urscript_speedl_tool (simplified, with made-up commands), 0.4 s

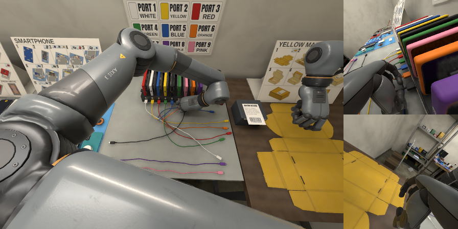R 465 411 234, 9 100 0, -11 1 -99, 13, tips 17 26 108, 26 67 109, 6 44 75, -13 40 67. L 72 560 405, -5 95 30, 100 3 9, 3, tips 17 -33 108, 25 -61 109, 6 -43 75, -13 -40 66. Base. Head 18 58. Camera 576, 0 84 54, 100 0 0

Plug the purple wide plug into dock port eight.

right: speedl(in_tool([0.000, 0.000, 0.000, 0.00, 0.00, 0.00]), a=5)
right: rq_move(220)
right: set_thumb([0.000, 0.000, 0.000])
right: set_index([0.000, 0.000, 0.000])
right: set_middle([0.000, 0.000, 0.000])
right: set_ring([0.000, 0.000, 0.000])
left: speedl(in_tool([-0.089, -0.065, -0.105, 0.12, -0.03, -0.41]), a=5)
left: rq_move(227)
left: set_thumb([0.000, 0.004, 0.000])
left: set_index([0.000, -0.003, 0.000])
left: set_middle([0.000, -0.002, -0.002])
left: set_ring([0.000, 0.000, 0.000])
set_base([0.000, 0.000, 0.000])
set_head([0.00, 0.00])
